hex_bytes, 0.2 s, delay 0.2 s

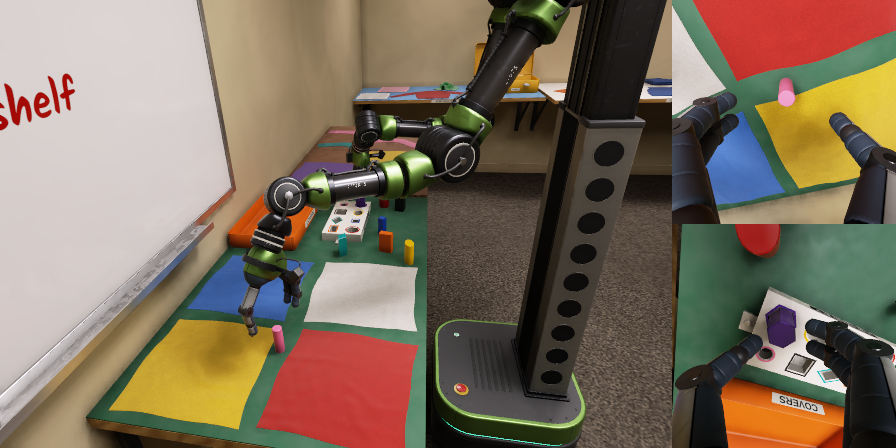R 55 530 1277, -1 100 -4, 31 -3 -95, 42, tips 0 -30 145, 12 29 147, -12 29 147. L -155 521 640, 0 100 0, -60 0 -80, 90, tips 0 55 145, 12 -53 147, -12 -53 147. Base. Camera 614, -3 46 89, 100 6 0

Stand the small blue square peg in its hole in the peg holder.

7DF9B07F880B80E6E4AB380080080080080080080080080080080080080080080047A800800800800800800800800800800800800
